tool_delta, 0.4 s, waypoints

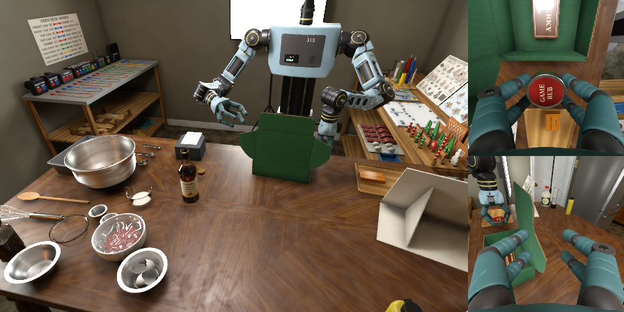R 11 437 897, 68 25 -69, -69 -10 -72, 46, tips 19 -31 131, 19 31 131, -19 31 131, -19 -31 131. L 357 563 867, 1 100 0, 29 0 96, 41, tips 19 28 131, 19 -29 131, -19 -29 131, -19 29 131. Base. Camera 1581, -1 56 83, 100 1 0

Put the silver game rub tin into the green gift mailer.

R500500499500500500499t500500500m500500500r500500499 L602498543500501493486t499490499i500515496m500516497r500485497 B501500500
